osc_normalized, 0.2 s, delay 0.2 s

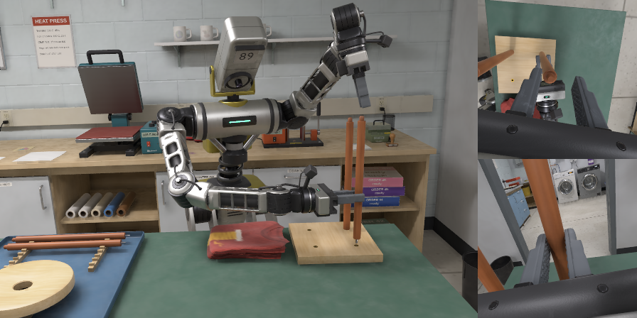R 543 188 166, 18 98 0, 98 -18 0, 19. L 547 195 413, 19 17 -97, 89 -44 10, 37. Base. Camera 1479 -404 553, -93 27 -25, 29 96 -3

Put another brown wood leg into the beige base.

[0.000, -0.001, -0.017, 0.000, 0.000, 0.000, 1.00, 0.000, 0.001, 0.000, -0.128, -0.112, 0.628, 0.33, 0.000, 0.000, 0.000]
